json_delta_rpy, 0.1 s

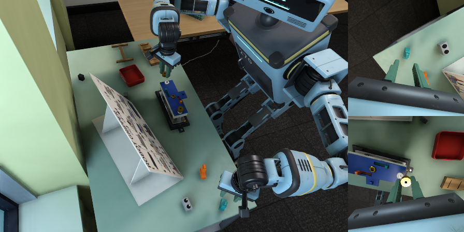R 495 -117 134, 0 -1 -100, 37 -93 1, 24. L 519 443 93, 0 -1 -100, 69 -73 1, 36. Base. Camera 857 549 874, -32 -49 -81, -89 44 9

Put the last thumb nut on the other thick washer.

{"right": {"position": {"x": -0.5, "y": 4.9, "z": -0.9}, "rotation": {"roll": -0.1, "pitch": -0.2, "yaw": 7.8}, "grip": 0.13}}
